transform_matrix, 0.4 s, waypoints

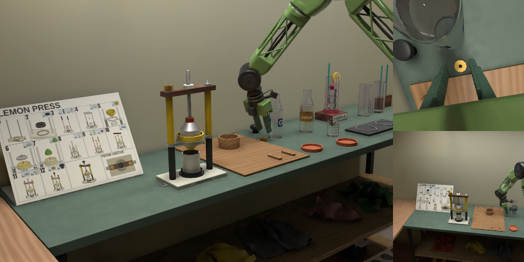R 758 -299 43, -22 -26 -94, -76 65 -1, 41. Base. Camera 626 1560 536, 21 -94 -25, -98 -21 -3
matrix: -0.611 -0.762 -0.216 0.758 -0.716 0.648 -0.261 -0.299 0.339 -0.005 -0.941 0.043; gripper: 0.041
base: 0.000 0.000 0.000

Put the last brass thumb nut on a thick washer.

matrix: -0.610 -0.762 -0.217 0.758 -0.716 0.648 -0.261 -0.298 0.340 -0.004 -0.941 0.005
